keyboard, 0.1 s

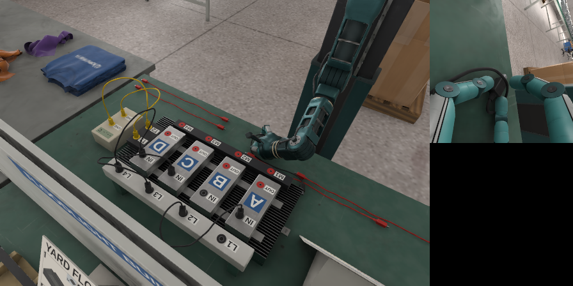R 208 748 712, -4 51 86, 85 -43 29, 26, tips 0 -21 152, 19 11 152, -19 11 152. Base. Camera 769, 2 74 67, 100 -3 0

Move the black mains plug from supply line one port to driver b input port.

> x4 thumb 0 2 0 index -2 -1 0 middle 2 -1 0
